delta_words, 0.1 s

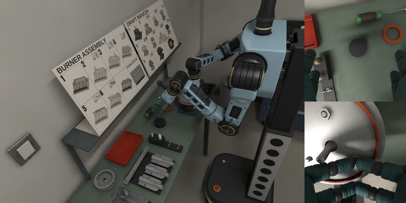R 170 789 1007, 7 100 -3, 45 0 89, 1, tips 19 -8 109, 19 9 109, -19 6 107, -19 -5 107. L -29 691 835, -38 87 33, 65 0 76, 112, tips 19 66 131, 19 -66 131, -19 -66 131, -19 66 132. Base. Camera 876, -8 62 78, 99 13 0

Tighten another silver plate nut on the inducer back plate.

R right 1 down 1 away 2 ccw 4 close 1t500502499i500497498m500498499r500502499 L right 0t500500500i500500500m500500500r500500500 B500500500
